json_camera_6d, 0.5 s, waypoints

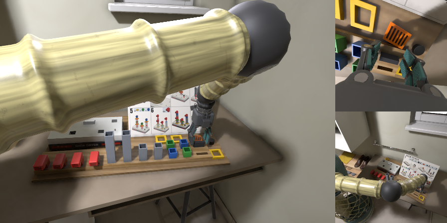R 142 123 929, -7 86 51, 98 -4 18, 62. Camera 633, 6 -86 -51
{"arm": {"position": [0.142, 0.123, 0.929], "rotation": [-0.176, -0.514, 0.839, 0.982, -0.035, 0.185], "gripper": 0.062}}

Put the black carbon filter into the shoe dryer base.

{"arm": {"position": [0.142, 0.127, 0.931], "rotation": [-0.175, -0.516, 0.838, 0.982, -0.036, 0.183], "gripper": 0.044}}
